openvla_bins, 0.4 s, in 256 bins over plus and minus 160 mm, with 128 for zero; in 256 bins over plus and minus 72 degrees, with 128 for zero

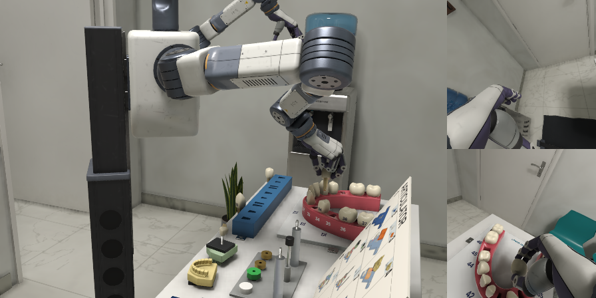R 283 63 1227, 7 85 52, 96 9 -28, 22, tips 15 28 124, 24 66 125, 6 65 125, -10 41 58, -22 41 52. L 232 -377 1654, -2 96 27, -98 4 -21, 96, tips 15 12 123, 21 -106 124, 4 -106 125, -13 -107 122, -28 -104 102. Base. Camera 534, 2 -96 -27

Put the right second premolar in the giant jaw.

155 145 136 149 80 114 21 128 128 128 128 128 128 128 128 128 128 128 128 128 128 128 128 128 128 128 128 128 255 128 128 128 128 128 128 128 128 128 128 128 128 128 128 128 128 128 128
